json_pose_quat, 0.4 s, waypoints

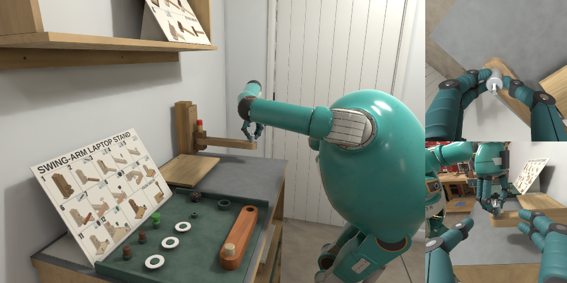R 489 -229 177, -12 98 -17, 99 12 0, 70, tips 0 -44 145, 12 42 147, -12 43 147. L 474 -105 141, 2 1 -100, 60 80 2, 15, tips 0 16 144, 12 -15 145, -12 -16 146. Base. Camera 39 1124 510, 45 -85 -29, -89 -46 -3
{"right": {"position": [0.489, -0.229, 0.177], "rotation": [0.485, -0.506, -0.571, -0.427], "gripper": 0.070, "thumb": [0.000, -0.044, 0.145], "index": [0.012, 0.042, 0.147], "middle": [-0.012, 0.043, 0.147]}, "left": {"position": [0.474, -0.105, 0.141], "rotation": [0.009, 0.316, 0.949, 0.006], "gripper": 0.015, "thumb": [0.000, 0.016, 0.144], "index": [0.012, -0.015, 0.145], "middle": [-0.012, -0.016, 0.146]}, "base": [0.000, 0.000, 0.000]}

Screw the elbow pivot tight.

{"right": {"position": [0.488, -0.228, 0.177], "index": [0.012, 0.043, 0.147], "middle": [-0.012, 0.043, 0.146]}, "left": {"rotation": [0.005, 0.525, 0.851, 0.006], "gripper": 0.001, "thumb": [0.000, -0.001, 0.136], "index": [0.012, -0.004, 0.142], "middle": [-0.012, -0.002, 0.141]}}
